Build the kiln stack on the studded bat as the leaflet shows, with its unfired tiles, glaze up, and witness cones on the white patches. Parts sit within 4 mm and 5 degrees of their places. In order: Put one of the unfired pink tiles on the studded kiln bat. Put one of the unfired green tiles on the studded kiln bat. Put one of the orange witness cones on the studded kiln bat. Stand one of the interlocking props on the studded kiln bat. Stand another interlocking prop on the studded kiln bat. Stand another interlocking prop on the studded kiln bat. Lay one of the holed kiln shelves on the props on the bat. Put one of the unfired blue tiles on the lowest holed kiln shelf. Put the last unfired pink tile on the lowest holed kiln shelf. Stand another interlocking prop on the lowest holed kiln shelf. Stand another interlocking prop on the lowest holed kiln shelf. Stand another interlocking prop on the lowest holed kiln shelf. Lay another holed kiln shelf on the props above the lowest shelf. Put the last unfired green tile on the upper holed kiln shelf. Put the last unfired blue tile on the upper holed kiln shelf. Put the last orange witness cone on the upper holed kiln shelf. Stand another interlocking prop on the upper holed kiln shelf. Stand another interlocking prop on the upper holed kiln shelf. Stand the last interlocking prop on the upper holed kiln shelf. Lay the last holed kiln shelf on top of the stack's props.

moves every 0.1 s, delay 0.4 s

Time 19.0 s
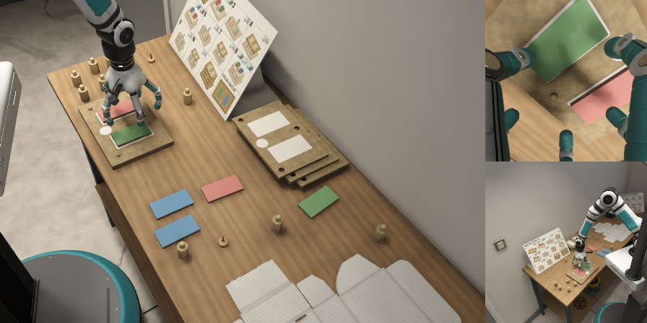C551 R434728489501600500454501589096t500439647i565478647m532544647r469543647l439480647e402579448

R502498566501509500500t500510500i489504500m493490500r507490500l511503500
R502499565501508500500t500511500i489504500m496495500r503495500l511504500
R503502563501507500500t500511500i489503500m497496500r503496500l512504500
R502505559501506500500t500511500i489503500m498497500l512504500
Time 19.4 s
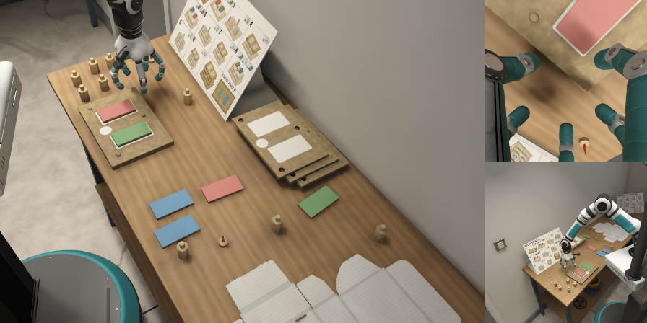C551 R436726517500600500467500594073t500446647i552483647m524533647r477532647l452485647e400589459

R501509544501505500500t500511500i489504500l505502500
R501511528501503500500t500505500i490503500l505501500
R501507512t500505500i494502500l503501500
R500501503t500502499i497501499m498497499r502497499l504501499
